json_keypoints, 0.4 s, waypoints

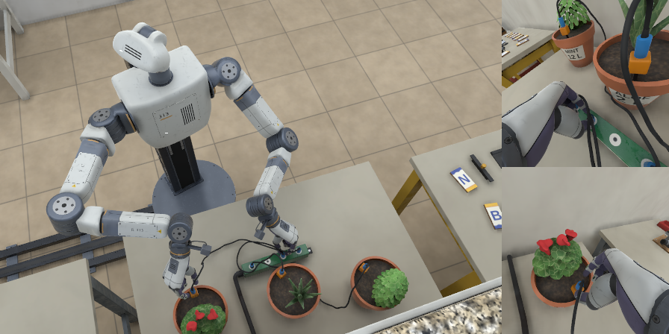R 641 -234 223, 30 15 -94, 46 -89 0, 18, tips 15 24 124, 15 70 125, 7 44 75, -10 40 66, -21 39 59. L 662 108 87, 25 -23 -94, -68 -73 0, 1, tips 15 -35 123, 16 -59 125, 7 -43 72, -9 -41 64, -21 -39 58. Base. Camera 1007 -219 1540, -42 24 -87, 52 85 -1
{"right": {"points": [604.7, -252.4, 335.8, 632.5, -217.1, 222.9, 649.9, -250.6, 223.0], "thumb": [14.9, 23.9, 124.2], "index": [15.2, 69.6, 125.2], "middle": [6.5, 43.6, 74.6], "ring": [-9.5, 40.0, 65.8], "little": [-21.4, 38.8, 59.4]}, "left": {"points": [631.5, 135.7, 199.7, 654.5, 99.8, 87.1, 669.1, 115.5, 87.1], "thumb": [15.3, -34.6, 123.5], "index": [16.0, -58.8, 125.5], "middle": [6.6, -43.4, 71.9], "ring": [-9.4, -40.7, 64.0], "little": [-20.9, -39.4, 57.8]}, "base": [0.0, 0.0, 0.000]}

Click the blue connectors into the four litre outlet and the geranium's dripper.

{"right": {"points": [605.8, -252.0, 334.9, 636.3, -221.8, 222.1, 648.4, -245.1, 222.2], "thumb": [14.9, 34.9, 124.2], "index": [15.2, 58.6, 125.1], "middle": [6.5, 43.6, 74.7], "ring": [-9.6, 39.9, 65.8], "little": [-21.1, 38.9, 59.1]}, "left": {"points": [632.7, 134.1, 199.3, 656.1, 98.6, 86.6, 669.7, 113.3, 86.6], "thumb": [15.3, -42.6, 121.5], "index": [17.0, -49.8, 122.5], "middle": [6.6, -43.4, 72.1], "ring": [-9.5, -40.8, 64.1], "little": [-20.6, -39.5, 57.8]}}
